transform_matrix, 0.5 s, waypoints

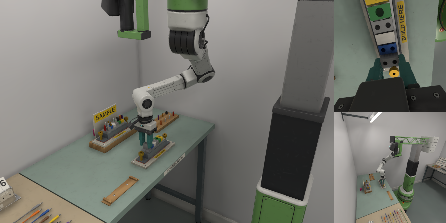R 541 -11 886, 0 0 -100, -100 3 0, 33. Base. Camera -170 939 1614, 48 -77 -43, -85 -53 -1
matrix: -0.025 -1.000 -0.001 0.541 -1.000 0.025 0.003 -0.011 -0.003 0.001 -1.000 0.886; gripper: 0.033
base: 0.000 0.000 0.000

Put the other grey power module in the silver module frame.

matrix: -0.025 -1.000 0.000 0.541 -1.000 0.025 0.002 -0.011 -0.002 0.001 -1.000 0.874; gripper: 0.029
